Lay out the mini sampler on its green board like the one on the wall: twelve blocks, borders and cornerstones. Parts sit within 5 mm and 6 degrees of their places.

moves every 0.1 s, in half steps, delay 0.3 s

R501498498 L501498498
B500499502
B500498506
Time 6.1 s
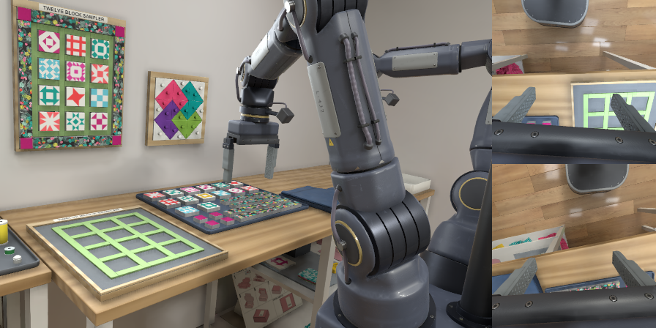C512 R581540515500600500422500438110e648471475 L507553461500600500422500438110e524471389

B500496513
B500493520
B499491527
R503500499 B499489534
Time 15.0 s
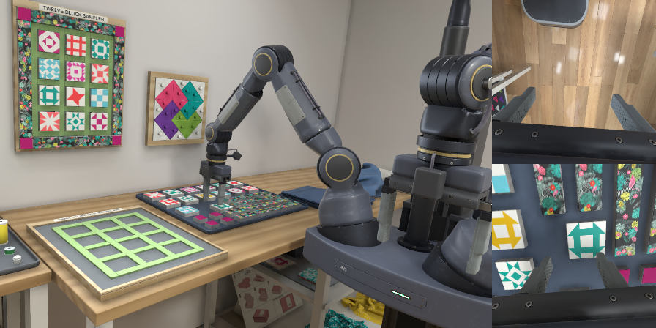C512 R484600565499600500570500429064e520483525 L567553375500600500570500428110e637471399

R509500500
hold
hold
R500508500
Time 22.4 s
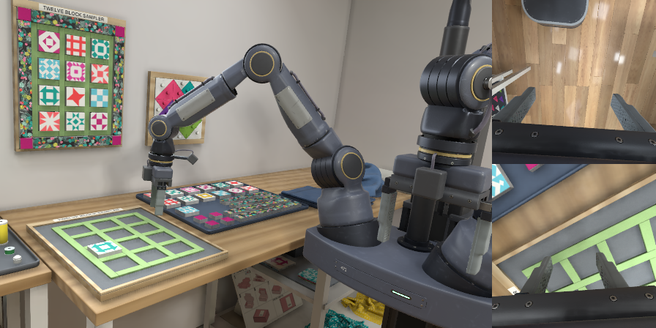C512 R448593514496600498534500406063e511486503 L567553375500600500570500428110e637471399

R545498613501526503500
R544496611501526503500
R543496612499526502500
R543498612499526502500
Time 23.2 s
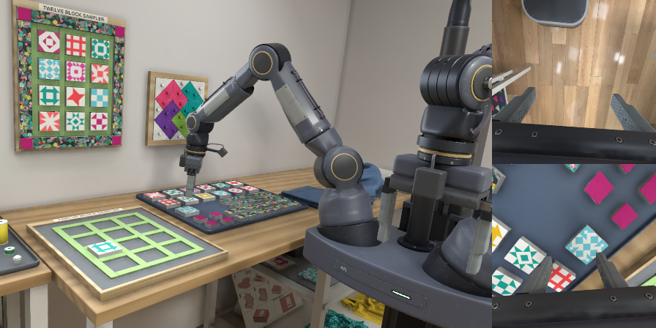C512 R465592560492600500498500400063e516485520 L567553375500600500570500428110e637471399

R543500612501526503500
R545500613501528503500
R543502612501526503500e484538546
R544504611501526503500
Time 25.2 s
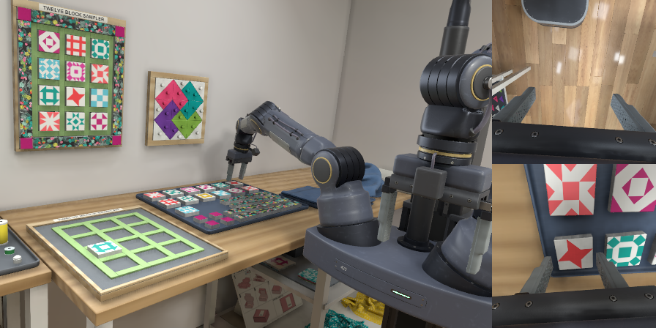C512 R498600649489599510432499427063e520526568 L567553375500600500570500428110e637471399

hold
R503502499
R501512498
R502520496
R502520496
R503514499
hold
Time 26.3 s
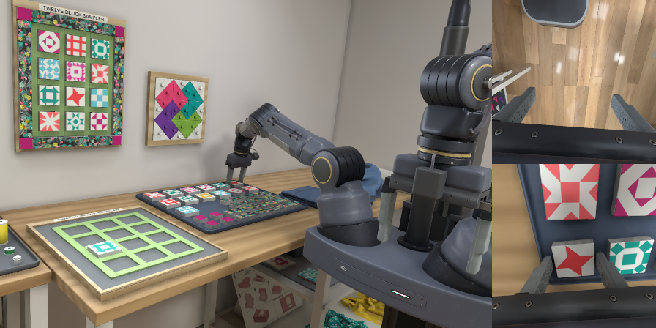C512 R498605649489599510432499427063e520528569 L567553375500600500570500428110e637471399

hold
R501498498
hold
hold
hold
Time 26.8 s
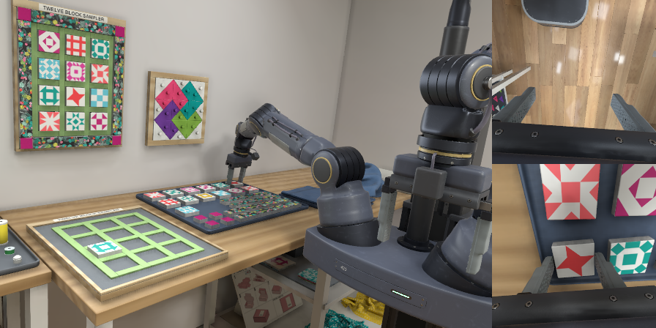C512 R498605649489599510432499427056e520528569 L567553375500600500570500428110e637471399

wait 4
R501500498
hold
hold
R501480498
R500464496
R494456477
R486466451e467450453
R476472421e458432431
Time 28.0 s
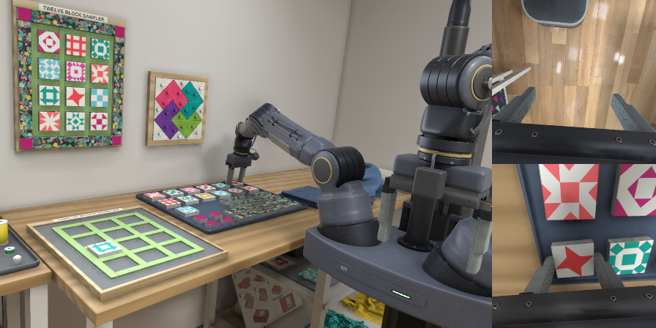C512 R498602649489599510432499427056e520526568 L567553375500600500570500428110e637471399

R470476403
R467480390
R467486390501502498500
R466488388
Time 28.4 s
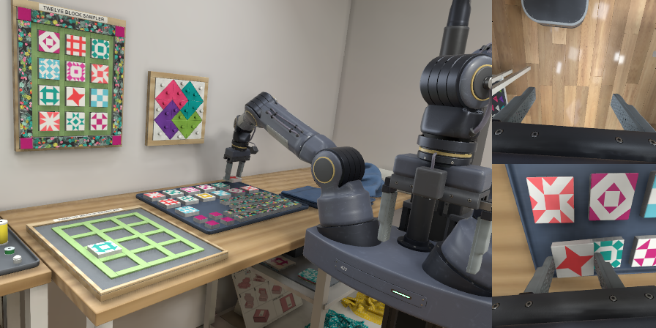C512 R494596637488599510432499427056e513512556 L567553375500600500570500428110e637471399

R465490389
R466490388
R467494390
R466494388
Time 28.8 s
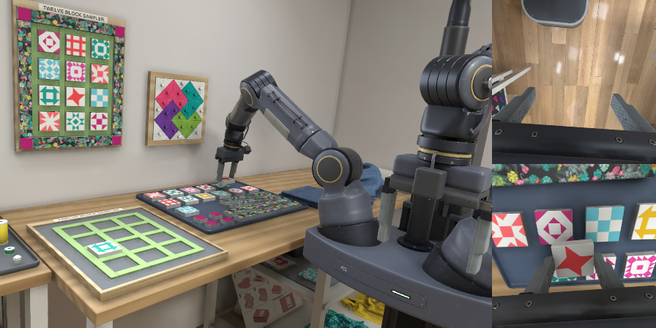C512 R487593615489599511431501427056e511498539 L567553375500600500570500428110e637471399

R465494389
R466494388
R467496390
R465496389
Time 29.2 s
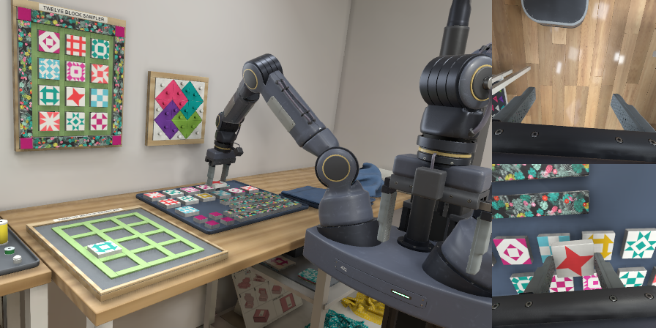C512 R479592592489599511431501427056e513489525 L567553375500600500570500428110e637471399

R465496389e509480444
R466498388e508484444
R466498388497502501500e505488445
R465498389
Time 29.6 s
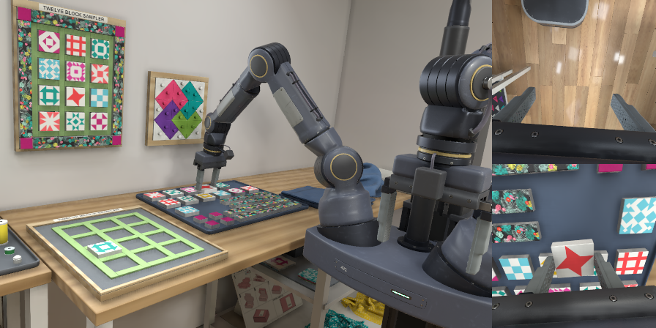C512 R472592569489599511431501427056e516483514 L567553375500600500570500428110e637471399

R465498389
R467500390
R467500390
R467502390500500500500
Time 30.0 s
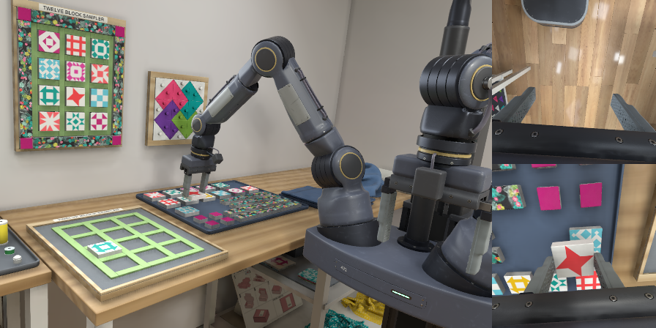C512 R465592546489599510430500428056e517481503 L567553375500600500570500428110e637471399

R465502389
R465502389
R467502390
R466502392
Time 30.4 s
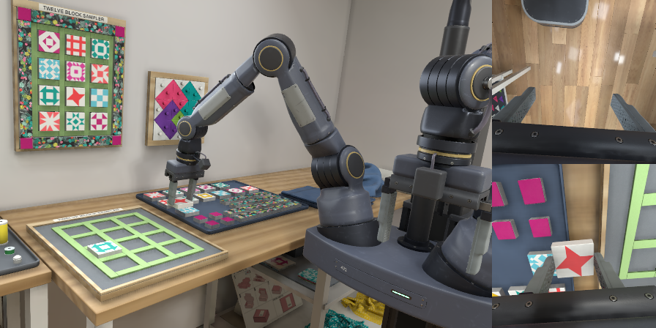C512 R457592524489599510430500428056e516483490 L567553375500600500570500428110e637471399

R465504389
R465506389
R465508389
R470508403e493538441
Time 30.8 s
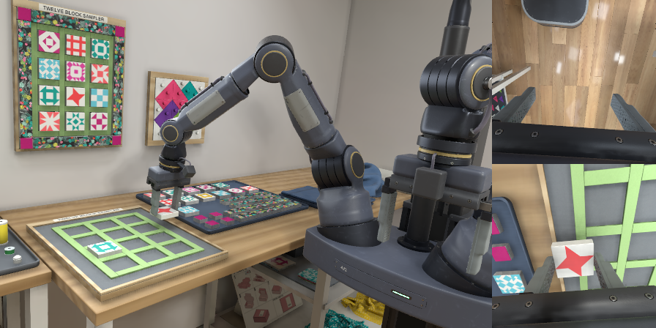C512 R450593501490599510430500428056e515487478 L567553375500600500570500428110e637471399

R475510419
R481512439
R488512461
R494508479
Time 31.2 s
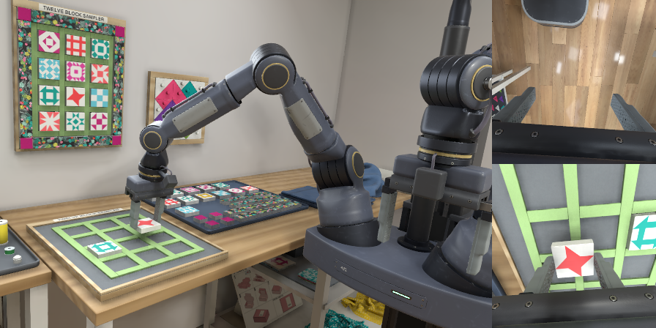C512 R443595480490599511430500428056e514494466 L567553375500600500570500428110e637471399

hold
R502498501500502500500
hold
hold
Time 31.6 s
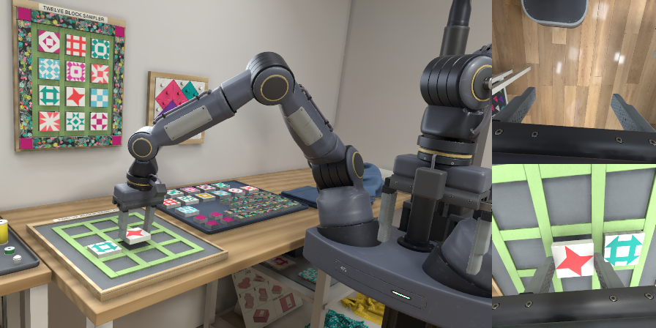C512 R441597472489599510430500428056e513497463 L567553375500600500570500428110e637471399

hold
hold
hold
R503498504
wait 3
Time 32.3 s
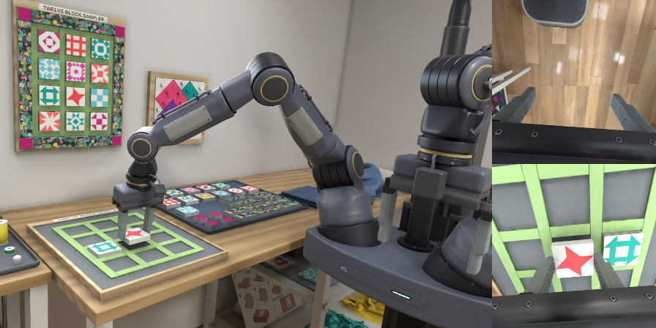C512 R441597473490599510430500429056e513497463 L567553375500600500570500428110e637471399

R502508501
R504518500
R504522500
R502516501499500502510
R502510501499500502508
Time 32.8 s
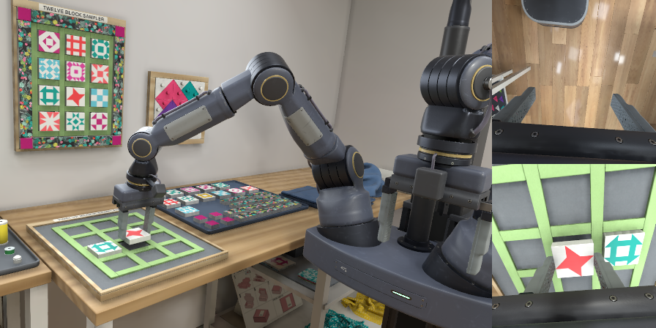C512 R441598473490599510430500429056e512498463 L567553375500600500570500428110e637471399

hold
hold
hold
hold
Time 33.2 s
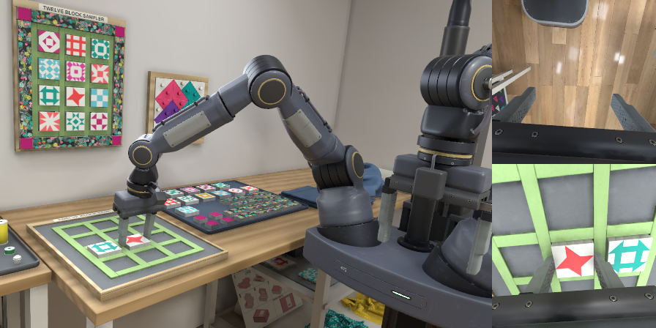C512 R441602473489599510430500429066e512499463 L567553375500600500570500428110e637471399

hold
hold
R502482501
R502466505
R507462526498500499500
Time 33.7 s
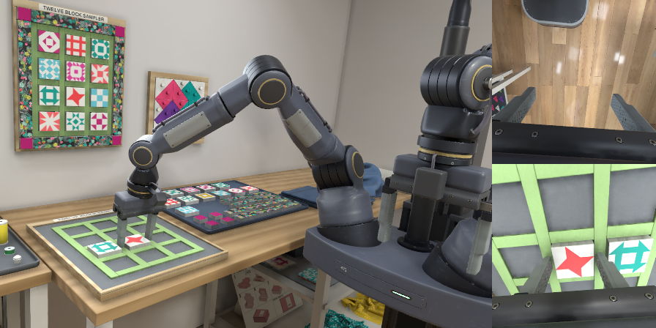C512 R441602473489599510430500429064e512499463 L567553375500600500570500428110e637471399

R516472554499500497500
R526482584497500496500
R530486602495500496500
R534490612495502496500
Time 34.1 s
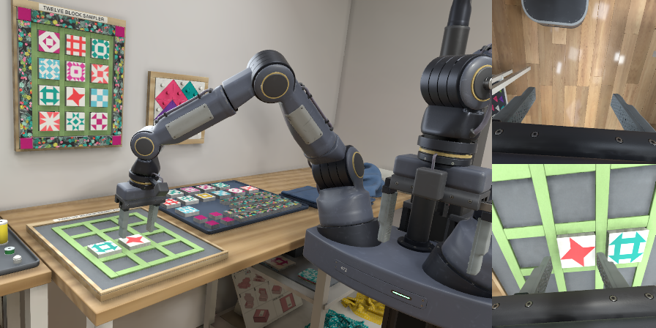C512 R442596478490599510430500429064e513494466 L567553375500600500570500428110e637471399

R534494612495502496500
R536496613495502496500
R534498617495500496500
R535500615496500494500e490496557
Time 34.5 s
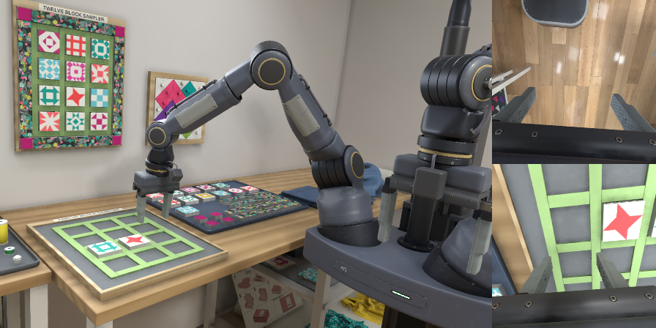C512 R449594499493600507429500429064e513488480 L567553375500600500570500428110e637471399

R535502615496502494500
R533506614495502496500
R532510612495502496500
R531514600
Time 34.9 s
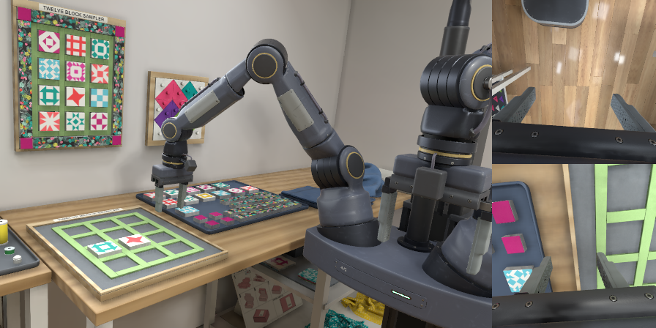C512 R455594523497600503429500430064e511486493 L567553375500600500570500428110e637471399

R525516581497502496500
R520520559
R513520537
R507514517
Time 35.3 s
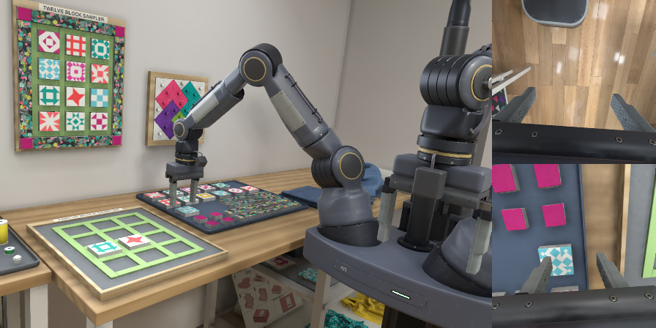C512 R461597543499600501428500431064e508489505 L567553375500600500570500428110e637471399

hold
hold
hold
hold
